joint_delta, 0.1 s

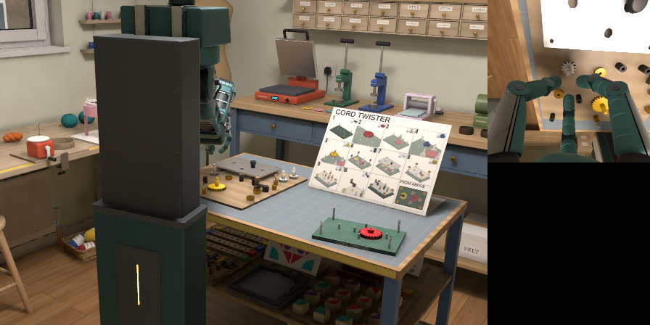R joints -17 51 65 20 -80 151, 641 214 106, 1 0 -100, -66 -76 0, 26, tips 0 -21 152, 19 11 152, -19 11 152. Torso joints 670. Base. Camera -1104 -643 651, 88 37 -29, 40 -92 2

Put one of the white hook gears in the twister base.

R500504504500492503501t500500500i500500500m500500500 T476 B500500500
